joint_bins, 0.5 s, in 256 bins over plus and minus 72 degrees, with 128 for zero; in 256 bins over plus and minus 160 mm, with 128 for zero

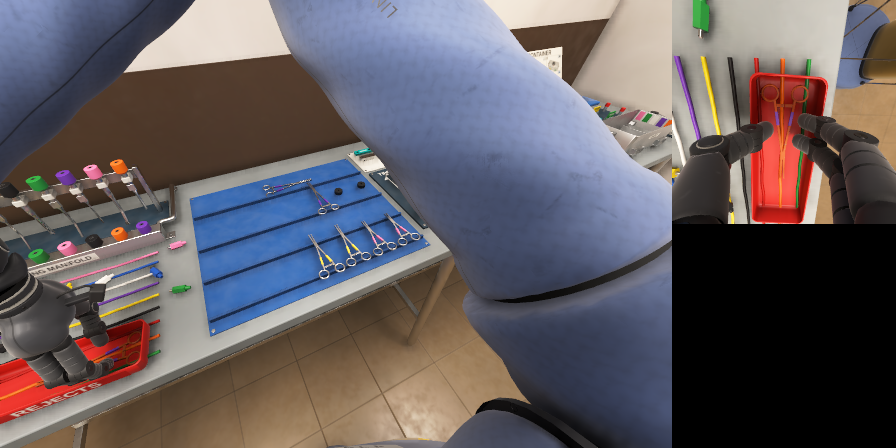R joints 122 -18 -105 108 -55 21 30, 420 353 36, 0 2 -100, -99 -17 0, 27, tips 0 -25 177, 15 27 178, -15 22 178. Torso joints 602. Base. Head -14 44. Camera 135 -19 538, 69 -17 -70, -24 -97 0

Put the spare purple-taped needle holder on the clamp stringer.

136 135 136 130 124 138 127 46 128 127 128 128 126 128 128 130 128 128 128 128 128 128 128
